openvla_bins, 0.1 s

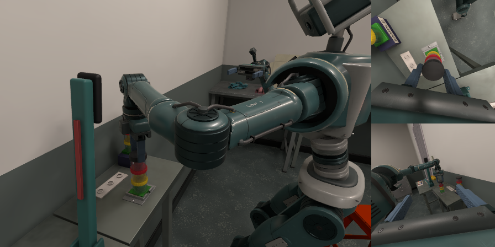R 244 -217 918, -65 33 -68, -76 -26 60, 110. L -146 91 640, -4 93 37, 51 34 -79, 52. Base. Camera 1301, 4 -92 -38

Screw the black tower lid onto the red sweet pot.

128 128 128 128 128 128 255 128 128 128 127 167 143 111 128 128 128
